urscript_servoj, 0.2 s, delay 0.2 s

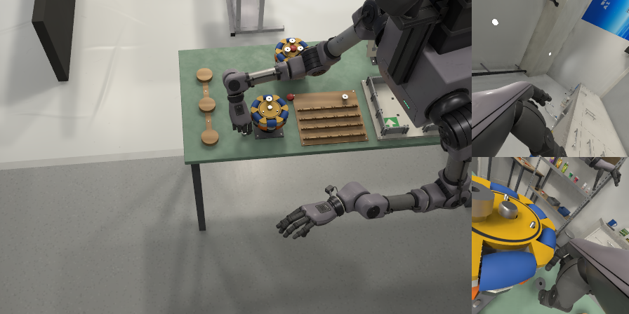R joints 16 21 65 57 -89 -101, 427 -345 853, 0 0 -100, 0 100 0, 21, tips 15 21 124, 23 71 126, 5 43 74, -11 40 66, -27 37 59. L joints -18 8 125 158 25 -167, 484 216 1095, 72 25 -65, -69 13 -71, 96, tips 15 12 123, 26 -105 124, 5 -106 125, -16 -106 122, -40 -102 103. Torso joints 632. Base. Camera 877 718 2556, -19 -48 -86, -94 35 1
servoj([0.2769, 0.3621, 1.1373, 0.9898, -1.5563, -1.7678]) # right
rq_move(199) # right
set_thumb([0.015, 0.021, 0.124]) # right
set_index([0.023, 0.071, 0.126]) # right
set_middle([0.005, 0.043, 0.074]) # right
set_ring([-0.011, 0.040, 0.066]) # right
set_little([-0.027, 0.037, 0.059]) # right
servoj([-0.3154, 0.1411, 2.1844, 2.7656, 0.4352, -2.9157]) # left
rq_move(0) # left
set_thumb([0.015, 0.012, 0.123]) # left
set_index([0.026, -0.105, 0.124]) # left
set_middle([0.005, -0.106, 0.125]) # left
set_ring([-0.016, -0.106, 0.122]) # left
set_little([-0.040, -0.102, 0.103]) # left
set_torso([0.632])
set_base([0.000, 0.000, 0.0000])

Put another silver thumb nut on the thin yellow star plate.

servoj([0.3274, 0.3406, 0.9883, 0.9660, -1.5035, -1.8546]) # right
rq_move(198) # right
set_index([0.022, 0.071, 0.126]) # right
set_ring([-0.011, 0.040, 0.065]) # right
